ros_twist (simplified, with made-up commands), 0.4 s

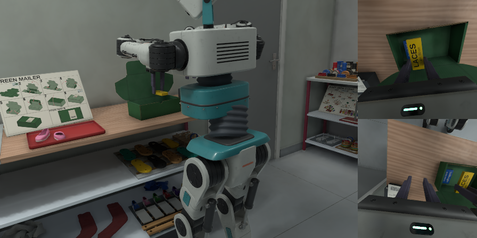R 517 -236 1033, 5 0 -100, 1 100 0, 40. L 551 -22 973, 14 1 -99, -1 100 0, 41. Base. Camera -816 770 1253, 80 -54 -28, -57 -82 -6

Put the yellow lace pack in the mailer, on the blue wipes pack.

right_twist: {linear: {x: 0.000, y: 0.000, z: 0.000}, angular: {x: 0.00, y: 0.00, z: 0.00}}
right_gripper: {position: 0.040}
left_twist: {linear: {x: 0.012, y: -0.059, z: -0.153}, angular: {x: 0.00, y: 0.00, z: 0.00}}
left_gripper: {position: 0.039}
cmd_vel: {linear: {x: 0.000, y: 0.000}, angular: {z: 0.000}}
